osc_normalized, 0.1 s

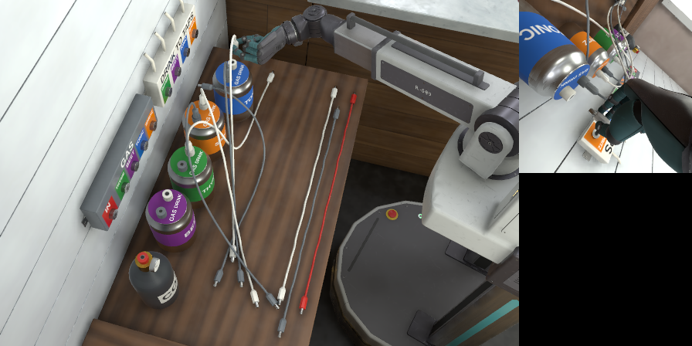R 770 6 1024, 96 27 -8, -28 95 -16, 11, tips 15 32 122, 23 59 122, 3 56 123, -8 29 64, -17 31 56. Base. Camera 168 864 2155, 26 -42 -87, -85 -53 0

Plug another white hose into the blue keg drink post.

[0.000, 0.000, 0.000, 0.000, 0.000, 0.000, 1.00, 0.000, 0.000, 0.000, 0.000, 0.000, 0.000, 0.000, 0.000, 0.000, 0.000, 0.000, 0.000, 0.000, 0.000, 0.000, 0.000, 0.000, 0.000]
